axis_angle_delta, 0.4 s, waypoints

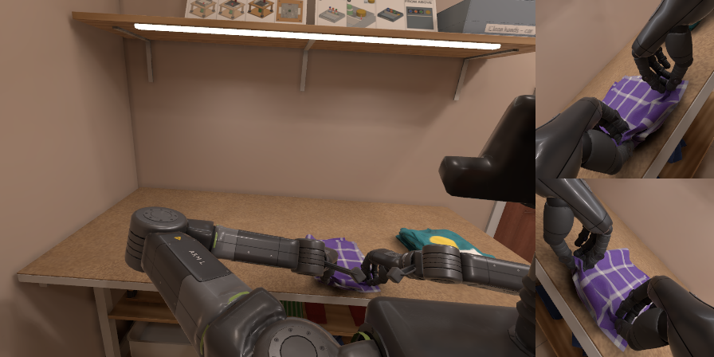R 497 -26 25, 24 12 -96, 86 43 27, 0, tips 17 44 122, 22 59 126, 4 57 125, -12 52 122, -27 54 109. L 489 95 25, 25 -12 -96, -87 41 -28, 0, tips 16 -44 121, 21 -59 124, 4 -57 124, -13 -55 122, -28 -57 109. Base. Camera -128 255 510, 95 3 -31, 5 -100 6

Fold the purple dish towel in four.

right position: -1.5 0.6 0.0; rotation: 0.35 -0.44 -0.83 0.9; thumb: 0.0 1.4 -0.6; index: -0.1 -1.3 -0.5; middle: 0.0 -0.5 -0.2; ring: 0.0 0.0 0.0; little: 0.0 0.0 0.0
left position: -1.5 0.6 0.0; rotation: -0.44 -0.79 0.42 1.5; thumb: 0.1 -1.1 -0.5; index: -0.1 0.9 -0.3; middle: 0.0 0.3 -0.1; ring: 0.0 -0.1 0.0; little: 0.0 0.0 0.0
base: 0.0 0.0 0.0
